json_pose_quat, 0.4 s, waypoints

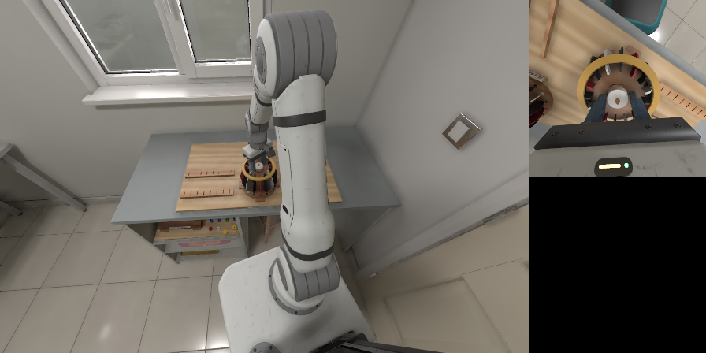R 509 -39 155, 1 0 -100, -32 95 0, 43. Base. Head -20 52. Camera -6 124 760, 58 -22 -78, -35 -94 0
{"arm": {"position": [0.509, -0.039, 0.155], "rotation": [0.006, -0.160, 0.987, -0.001], "gripper": 0.043}, "base": [0.000, 0.000, 0.000], "head": [-0.355, 0.902]}

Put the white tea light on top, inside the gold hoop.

{"arm": {"position": [0.509, -0.039, 0.165], "rotation": [0.005, -0.160, 0.987, -0.001], "gripper": 0.047}}
